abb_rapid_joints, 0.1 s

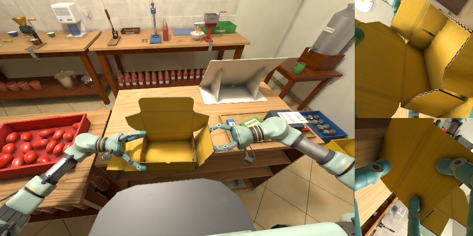R joints 21 64 -35 113 -69 62 89, 387 -177 946, 7 93 -35, 3 35 94, 67, tips 0 -41 147, 36 21 146, -36 21 147. L joints 23 44 -37 99 -65 73 133, 406 94 942, -7 -100 -4, -86 8 -50, 142, tips 0 90 142, 65 -37 147, -82 -48 139. Torso joints 380. Base. Camera 104 -8 1415, 68 -6 -73, -9 -100 0
T_ROB_R: MoveAbsJ [20.6,63.6,-34.7,112.7,-69.1,61.9,88.7], vmax, fine, tool0;
T_ROB_R: g_MoveTo 67.1;
T_ROB_R: Set_thumb [0.0,-41.3,146.6];
T_ROB_R: Set_index [36.1,20.9,146.3];
T_ROB_R: Set_middle [-36.0,20.9,146.9];
T_ROB_L: MoveAbsJ [23.5,44.2,-36.8,98.8,-65.1,72.8,133.3], vmax, fine, tool0;
T_ROB_L: g_MoveTo 142.1;
T_ROB_L: Set_thumb [0.0,90.4,141.7];
T_ROB_L: Set_index [64.5,-37.5,147.1];
T_ROB_L: Set_middle [-82.3,-47.9,138.5];
Set_torso [380.4];
Set_base [0.0,0.0,0.0];

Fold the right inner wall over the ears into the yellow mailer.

T_ROB_R: MoveAbsJ [20.8,58.2,-35.4,113.8,-68.5,58.0,90.8], vmax, fine, tool0;
T_ROB_R: g_MoveTo 67.5;
T_ROB_R: Set_thumb [0.0,-41.0,146.6];
T_ROB_R: Set_index [35.9,21.0,146.3];
T_ROB_R: Set_middle [-35.9,21.1,147.0];
T_ROB_L: MoveAbsJ [23.4,44.2,-36.8,98.8,-65.1,72.8,133.2], vmax, fine, tool0;
T_ROB_L: Set_thumb [0.0,87.4,143.2];
T_ROB_L: Set_index [64.7,-37.4,147.0];
T_ROB_L: Set_middle [-79.9,-45.3,140.3];
